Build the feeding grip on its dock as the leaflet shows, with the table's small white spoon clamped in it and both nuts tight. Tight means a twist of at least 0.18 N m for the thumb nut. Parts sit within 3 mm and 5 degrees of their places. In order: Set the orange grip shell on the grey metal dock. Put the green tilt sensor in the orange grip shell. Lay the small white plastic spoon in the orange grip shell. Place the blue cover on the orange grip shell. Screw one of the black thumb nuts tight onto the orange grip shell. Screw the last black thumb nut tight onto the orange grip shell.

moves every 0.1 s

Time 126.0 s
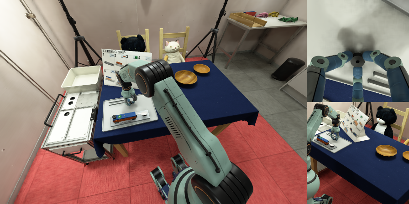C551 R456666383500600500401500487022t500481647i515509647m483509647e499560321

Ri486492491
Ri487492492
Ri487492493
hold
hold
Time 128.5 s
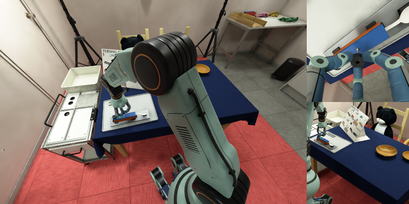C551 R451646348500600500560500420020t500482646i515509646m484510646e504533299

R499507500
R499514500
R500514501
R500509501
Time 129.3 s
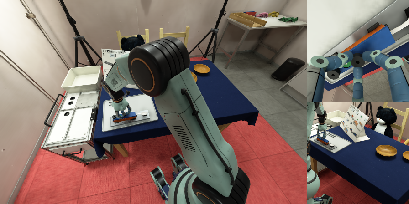C551 R451653348500600500559500419020t500482646i515509646m484510646e501536302

R500503500500525500500m513492493
R500501500500547500500
R500501500500557500500
R500501500500559500500
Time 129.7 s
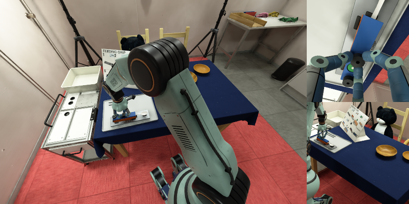C551 R451654348500600501493501400020t500482646i515508646m484510646e501536302

R500501500500559501500
R500501500500559501500
R500501500499560500500
R500501500499560500500
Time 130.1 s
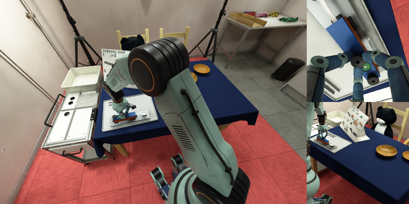C551 R451654348500600501418500443020t500482646i516508646m485510646e501536302

R500501501499559500500
R500501500500558500500
R500501500500560500500
R500501500499558500500i486493493m511491493
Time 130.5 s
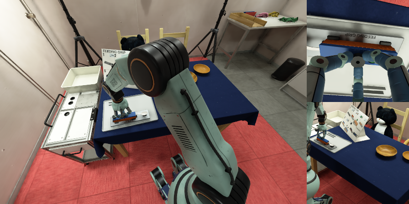C551 R451654348500600501404500529020t500482646i516508646m485510646e501536302

R500501501499559501500
R500501501500560500500
R500501500500560500500
R500501500500559500500
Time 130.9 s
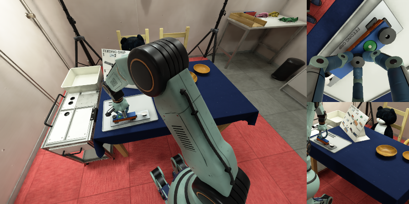C551 R451654348500600500462500593020t500482646i515509646m484509646e501536302

R500501500500559500500
R500501500500560500500
R500501500500559501500
R501501500500560501500
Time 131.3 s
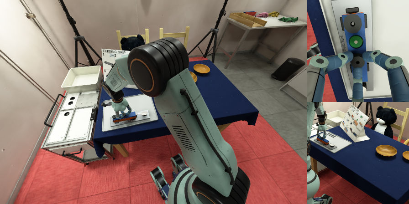C551 R451654348500600501550499587020t500482646i515509646m484509646e501536302

R501501500499560500500
R500501500499559500500
R500501500500559500500
R500501500500558500500
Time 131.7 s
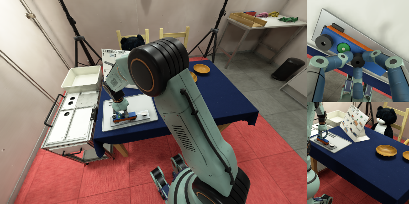C551 R451654348500600500599500515020t500482646i515509646m484509646e501536302

R500501500500559500500i487493494m512493495
R500501500500555500500
R500501500500535500500
R500501500500512500500
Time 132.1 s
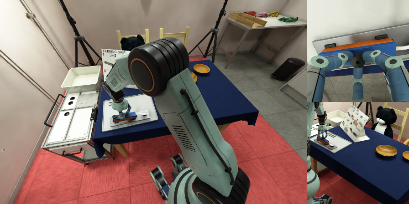C551 R451654348500600501588500453020t500482646i515509646m484510646e501536302

hold
hold
R499501500500497500500t500508496i490495495m509494495
R499501500500490500500t500503499i497498499m503498499
